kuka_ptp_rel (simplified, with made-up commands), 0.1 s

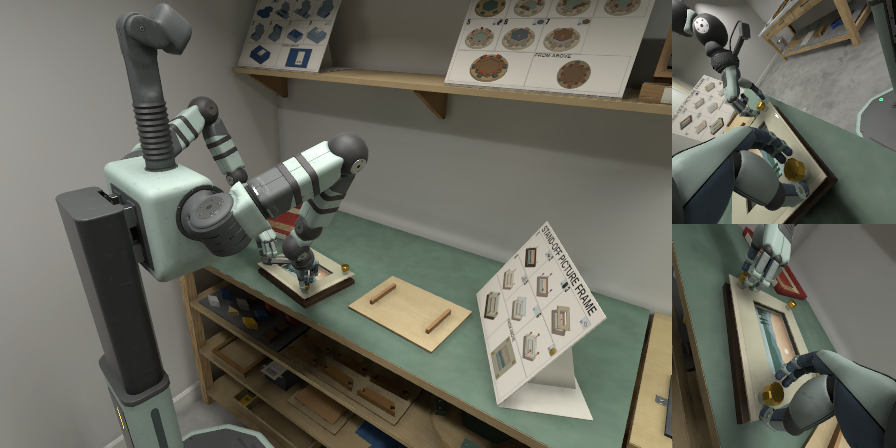R joints 118 18 20 137 1 47 -45, 364 -102 929, 0 0 -100, 85 53 0, 36, tips 12 15 104, 20 64 105, 5 64 105, -8 34 55. L joints 120 22 11 119 -15 -10 -102, 374 115 930, 0 1 -100, 4 100 1, 36, tips 13 -15 104, 20 -63 105, 5 -64 105, -8 -34 55. Torso joints 826. Base. Camera -276 -909 1617, 62 65 -43, 72 -69 -1

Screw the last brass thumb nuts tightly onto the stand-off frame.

R: PTP_REL {A1 0.45, A2 2.11, A3 -1.45, A4 -1.77, A5 -3.41, A6 -7.45, A7 -10.35}
L: PTP_REL {A1 0.05, A2 1.31, A3 0.25, A4 2.68, A5 0.48, A6 6.58, A7 4.77}
L: GRIP(36.4)
